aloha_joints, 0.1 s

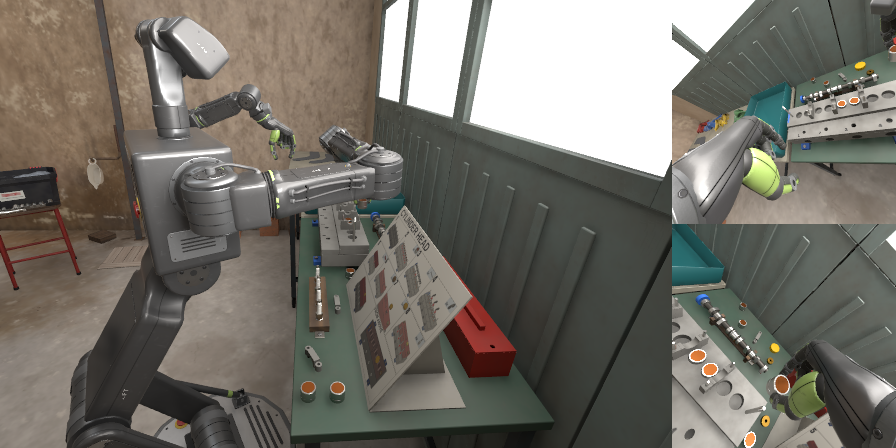R joints 94 12 -88 92 55 -94 90, 537 10 1053, 4 -1 -100, 98 -21 4, 15, tips 16 25 124, 16 65 125, 6 45 63, -10 43 56, -22 42 51. L joints 103 81 -75 125 81 -84 44, 409 327 1141, 1 0 -100, -100 -1 -1, 25, tips 15 -19 124, 15 -75 125, 6 -44 74, -10 -40 66, -21 -39 60. Torso joints 445. Base. Camera -79 -773 1403, 50 76 -40, 84 -54 3
[1.790, 1.420, -1.301, 2.184, 1.421, -1.472, 0.769, 0.26, 0.015, -0.019, 0.124, 0.015, -0.075, 0.125, 0.006, -0.044, 0.074, -0.010, -0.040, 0.066, -0.021, -0.039, 0.060, 1.645, 0.207, -1.528, 1.606, 0.959, -1.639, 1.565, 0.16, 0.016, 0.025, 0.124, 0.016, 0.065, 0.125, 0.006, 0.045, 0.063, -0.010, 0.043, 0.056, -0.022, 0.042, 0.051, 0.445, 0.000, 0.000, 0.000]

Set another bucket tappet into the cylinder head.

[1.789, 1.419, -1.302, 2.182, 1.421, -1.471, 0.768, 0.26, 0.015, -0.018, 0.124, 0.015, -0.074, 0.125, 0.006, -0.044, 0.074, -0.010, -0.040, 0.065, -0.021, -0.039, 0.060, 1.645, 0.206, -1.528, 1.603, 0.959, -1.638, 1.564, 0.00, 0.017, 0.042, 0.120, 0.017, 0.048, 0.120, 0.006, 0.045, 0.063, -0.010, 0.043, 0.056, -0.022, 0.042, 0.050, 0.445, 0.002, 0.027, -0.039]
